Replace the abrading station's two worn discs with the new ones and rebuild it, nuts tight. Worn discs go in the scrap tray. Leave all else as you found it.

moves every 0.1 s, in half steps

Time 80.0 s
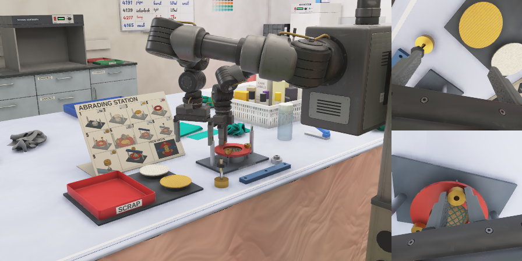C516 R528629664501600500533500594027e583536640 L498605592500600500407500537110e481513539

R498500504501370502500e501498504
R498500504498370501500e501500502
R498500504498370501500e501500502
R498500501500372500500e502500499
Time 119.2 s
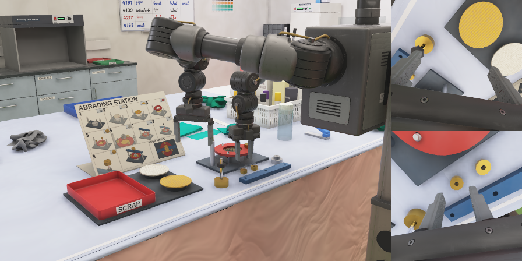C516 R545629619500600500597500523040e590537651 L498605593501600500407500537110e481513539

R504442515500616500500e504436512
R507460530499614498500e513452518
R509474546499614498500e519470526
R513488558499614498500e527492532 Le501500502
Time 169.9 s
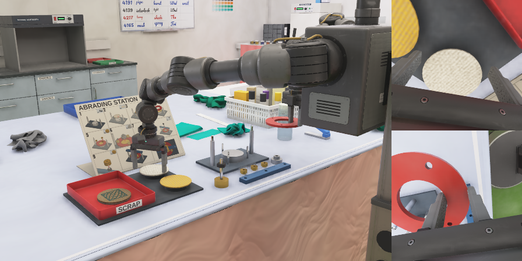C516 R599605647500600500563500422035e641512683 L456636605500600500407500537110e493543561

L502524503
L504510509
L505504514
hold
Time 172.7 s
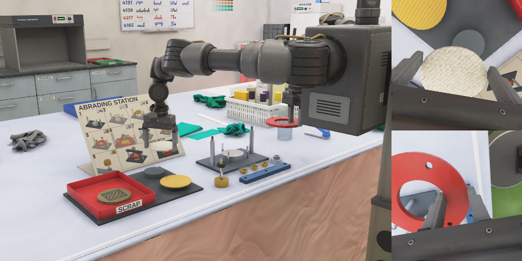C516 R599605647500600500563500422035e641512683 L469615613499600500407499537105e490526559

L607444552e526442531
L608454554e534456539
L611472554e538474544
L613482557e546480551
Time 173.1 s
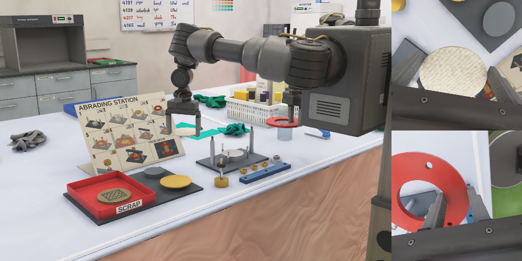C516 R599605647500600500563500422035e641512683 L491606624499600500407500537105e496517566

L614492559e555484556
L616496558
L616498558
L612498556
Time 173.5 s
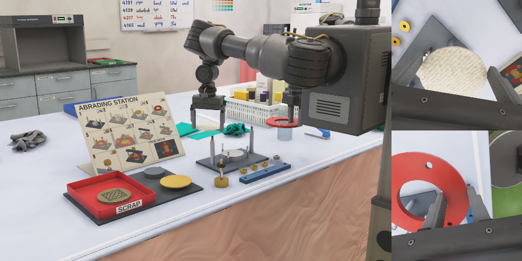C516 R599605647500600500563500422035e641512683 L514605636500600500407500537105e509516578

L611506554
L603518550
L571546534
L535572516
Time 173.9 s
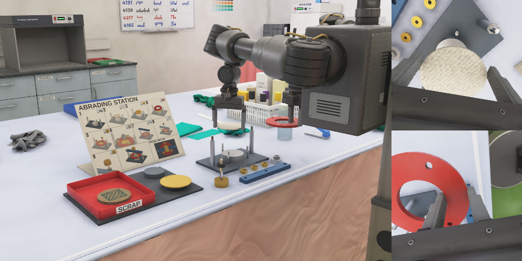C516 R599605647500600500563500422035e641512683 L534609645500600499407500537105e523521588

L508588504
L498586501
L497556500
L500522500
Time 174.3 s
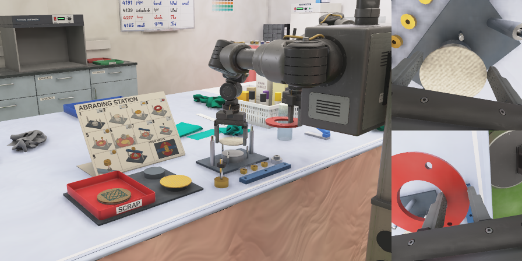C516 R599605647500600500563500422035e641512683 L535625646500600500407500537105e526532590

hold
hold
hold
hold
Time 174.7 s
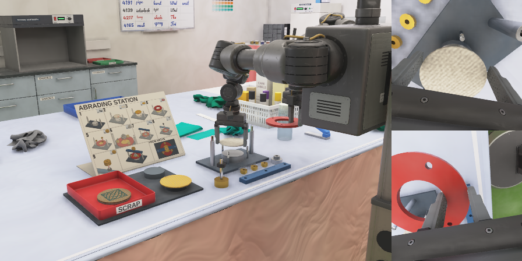C516 R599605647500600500563500422035e641512683 L535625646500600500407500537105e526532590

hold
L499498498
hold
hold
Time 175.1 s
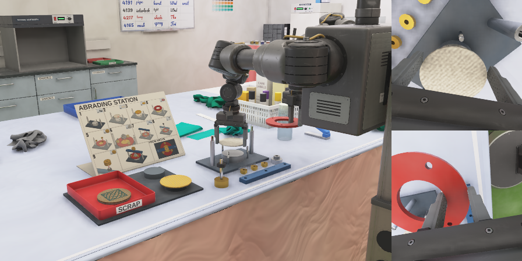C516 R599605647500600500563500422035e641512683 L535625646500600500407500537105e526532590

hold
L500520500e507508502
L501540502
L503550500
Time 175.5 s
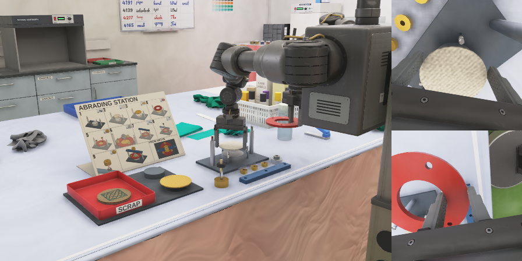C516 R599605647500600500563500422035e641512683 L535629646500600500407500537105e527534590

L501544502
L500532500
L500520500
hold
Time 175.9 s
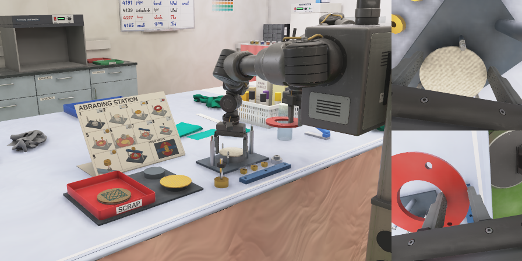C516 R599605647500600500563500422035e641512683 L535636646500600500407500537105e530539591

L502502499502500499510
hold
L499500498500500500500
hold
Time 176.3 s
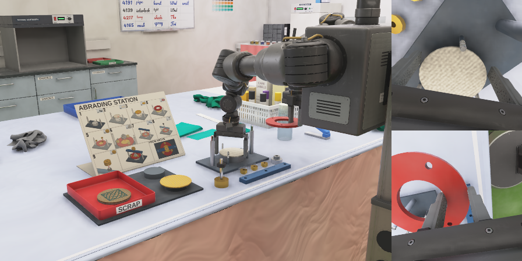C516 R599605647500600500563500422035e641512683 L535636646500600500407500537110e529540591

hold
hold
hold
L497490492
L495474486
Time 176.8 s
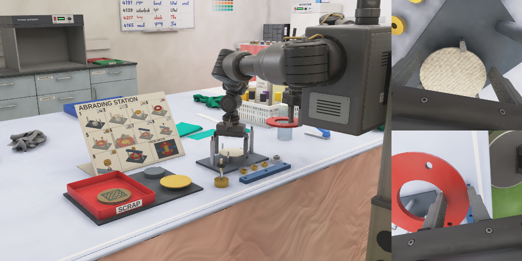C516 R599605647500600500563500422035e641512683 L534635645500600500407500537110e529539590

L494438489
L498406494
L499386498
L497388492e478416487
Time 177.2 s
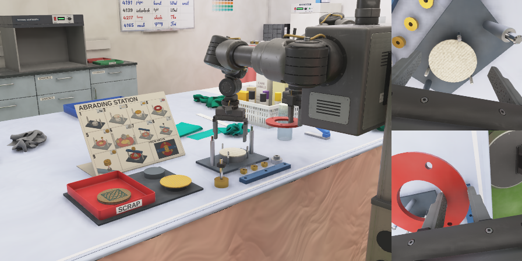C516 R599605647500600500563500422035e641512683 L534619644500600501407500537110e522528588

L476412468e457424470
L449440438e430432447
L427472412e412452429
L416492401
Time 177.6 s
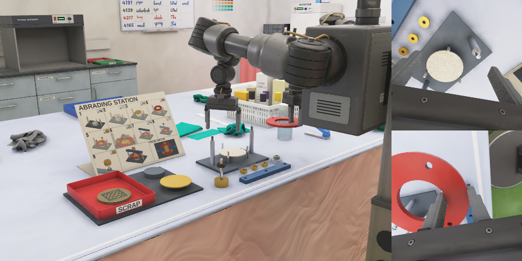C516 R599605647500600500563500422035e641512683 L523606632500600500407499537110e510514579

L413502395
L415504396
L417510397
L416518398
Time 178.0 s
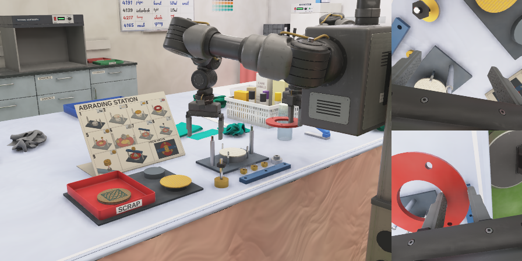C516 R599605647500600500563500422035e641512683 L506607611500600501407500537110e492513559

L417530400e442510406
L418540401e448520404
L420546403e452530403
L422550403e459534406
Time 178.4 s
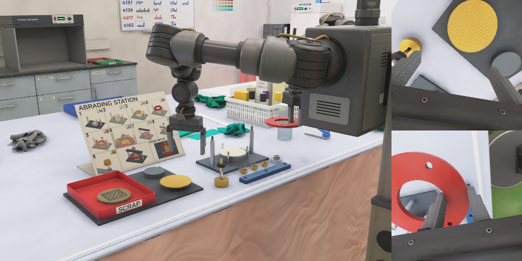C516 R599605647500600500563500422035e641512683 L491614594500600500407500537110e481517540

L421550404e468528411
L427548410e476526418
L453532440
hold
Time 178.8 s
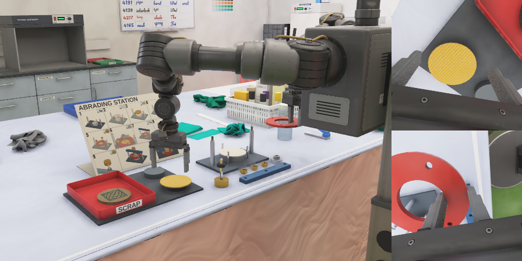C516 R599605646500600500563500422035e641512683 L477624577501600500407500537110e476523524

hold
L502498503
hold
hold
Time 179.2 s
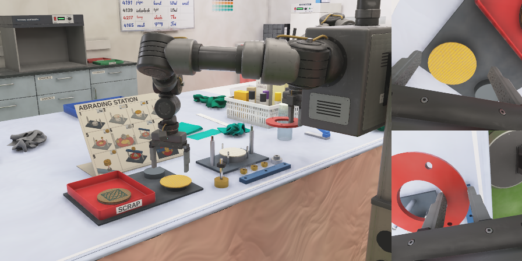C516 R599605647500600500563500422035e641512683 L477623577500600500407500537110e476523524

L500530500
L504558502
L504568502
L502556503501500502500
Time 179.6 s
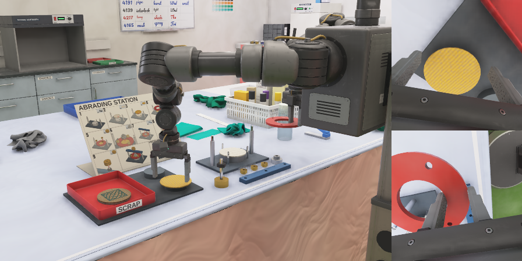C516 R599605647500600500563500422035e641512683 L478634577500600500407500537110e476529527

L501540502
L504524502
L503510508
L505504514
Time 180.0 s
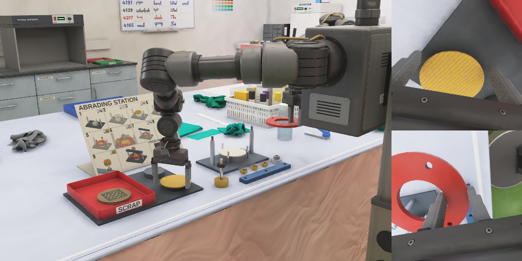C516 R599605647500600500563500422035e641512683 L478638578500600500407499537110e476533528

L504500512
hold
L500498500
L502498499500500500482
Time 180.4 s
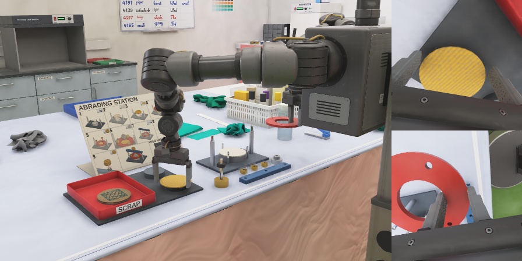C516 R599605647500600500563500422035e641512683 L479639580500600500407499537110e477533530

hold
L500500500
hold
hold
hold
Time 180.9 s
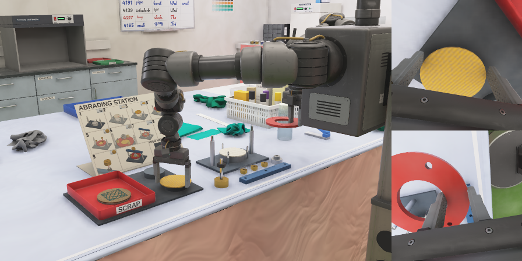C516 R599605647500600500563500422035e641512683 L479638580500600500407500537104e477533530

L500478500e499482498
L501452502e498462497
L506422508
L518408517
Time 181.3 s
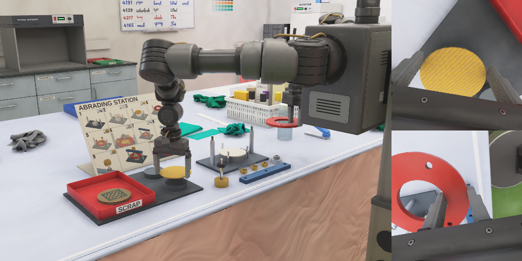C516 R599605647500600500563500422035e641512683 L479628581499600501407499537104e476527529

L541408544
L561418572
L574430589e532454583
L579436596
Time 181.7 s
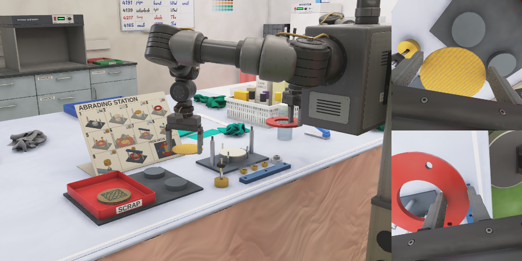C516 R599605647500600500563500422035e641512683 L490613593499600501407499537104e480517539

L583450598
L584462599
L586480601
L588490607e573500603
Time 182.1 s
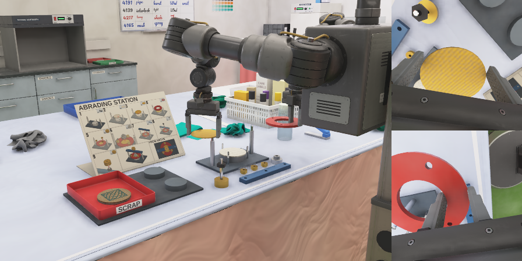C516 R599605647500600500563500422035e641512683 L509605615500600500407500537104e491513558

L588496607e583500600
L591496607e596502601
L588498604
L584502599
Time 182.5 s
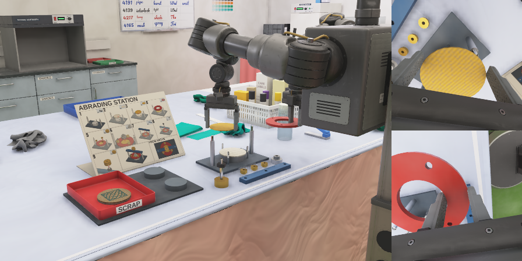C516 R599605647500600500563500422035e641512683 L527605637500600500407500537104e510514579

L566532578
L544566552
L518590524
L505590506
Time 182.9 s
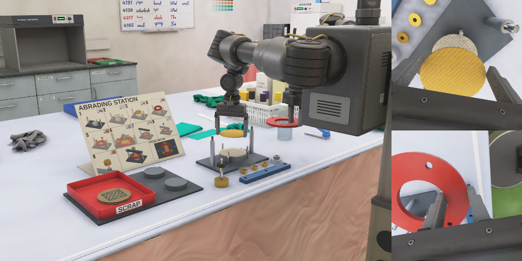C516 R599605647500600500563500422035e641512683 L535618646500600500407500537104e525524590

L496560498
L498524497
L499502498
hold
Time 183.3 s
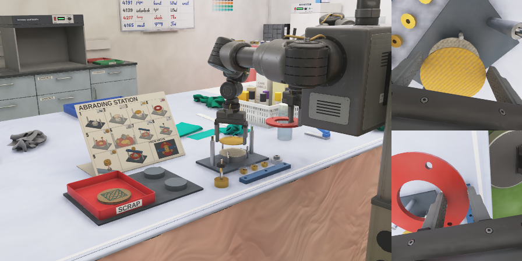C516 R599605647500600500563500422035e641512683 L535623646500600500407500537104e526530590

hold
L498522497
L498542497
L500550497
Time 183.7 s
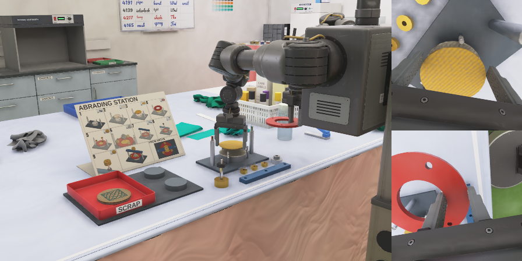C516 R599605647500600500563500422035e641512683 L534628646500600500407500537104e526533590

L500540500
L502530499
L500520500
L500510500
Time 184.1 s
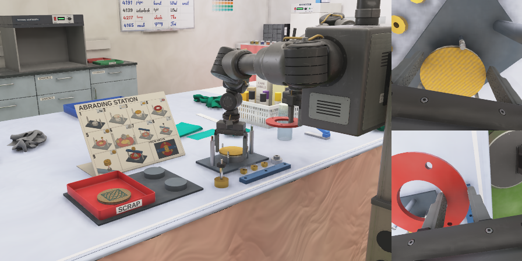C516 R599605647500600500563500422035e641512683 L535634646500600500407500537104e528538590

L500504500500500500510
hold
hold
hold
hold
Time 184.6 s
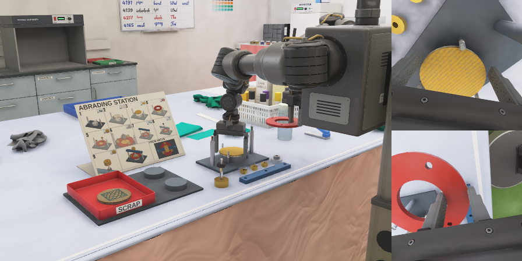C516 R599605647500600500563500422035e641512683 L535634646500600500407500537110e528538591

hold
L497490492
L495476486e477474492
L494442489e473446488
L497412492
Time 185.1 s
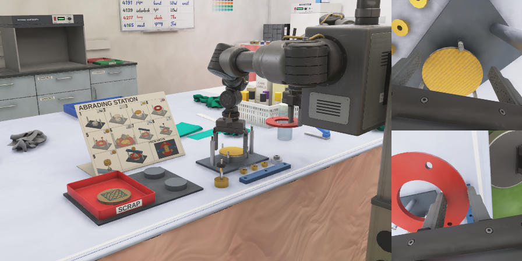C516 R599605647500600500563500422035e641512683 L534629644499600500407499537110e525533589

L500392497
L498390494
L486406478
R492498499 L469428456
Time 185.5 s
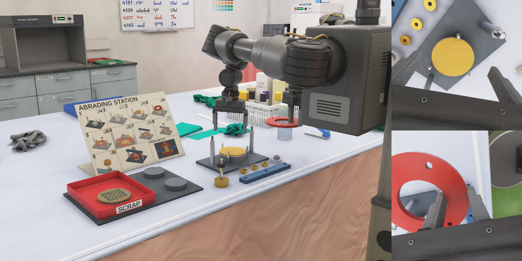C516 R599605647500600500563500422035e641512683 L533608643499600500407499537110e520518586

R456496495 L453462430
R417494490503500500500 L439488416e416480431
R392492486 L435504406e415490424
R388492484 L432506406e423484420
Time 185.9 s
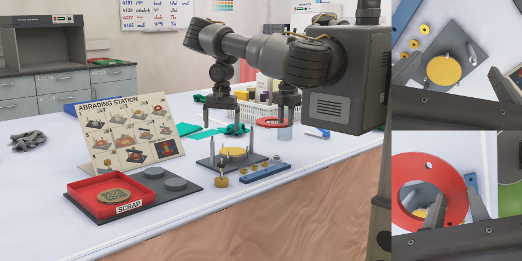C516 R589605646500600500563500422035e630512679 L524604630499600500407499537110e503513573

R392492486501502502500 L436504408e433478420
R396492488 L439502408e440480420
R399492489 L442504409e443490418
R395496487 L438504407e444492409
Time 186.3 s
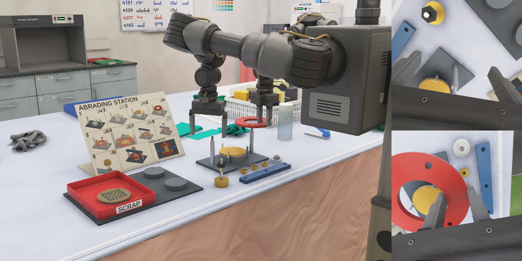C516 R565604643500600500562500421035e613511670 L509605609499600500407499537110e490510556

R399512489 L436506408e451498412
R412532489 L440504413e458500414
R444556495 L462502443e475498444
R473574498
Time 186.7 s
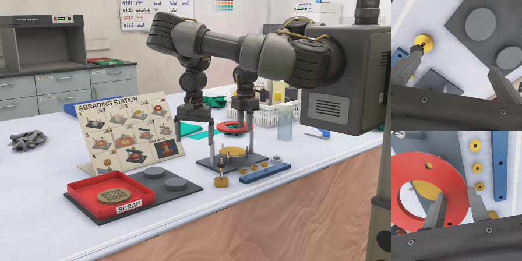C516 R547609640501600500562500422035e600516661 L498606592500600501407500537110e482509540

R495588504
R504584505 L504498505
R504554502
R500520497
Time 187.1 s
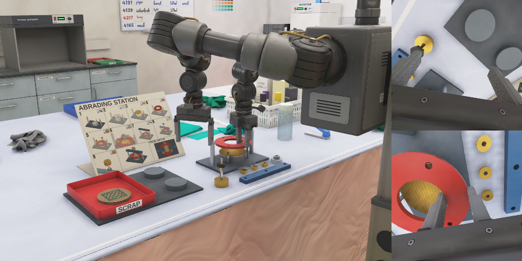C516 R546625641500600500562500421035e597528659 L498606593499600500407500537110e482509540

hold
hold
hold
hold
